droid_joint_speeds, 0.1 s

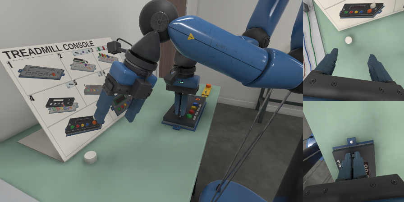R joints -54 16 83 0 -99 144, 348 151 56, 0 0 -100, 100 -1 0, 9. L joints 24 -6 119 0 -87 130, 446 378 125, 39 17 -91, -38 -87 -33, 74. Torso joints 791. Base. Camera 223 675 328, 37 -83 -41, -91 -41 2

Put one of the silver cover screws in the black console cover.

[0.00, 0.00, 0.00, 0.00, 0.00, 0.00, 1.00, 0.00, 0.00, 0.00, 0.00, 0.00, 0.00, 0.22, 0.000, 0.000, 0.000, 0.00]
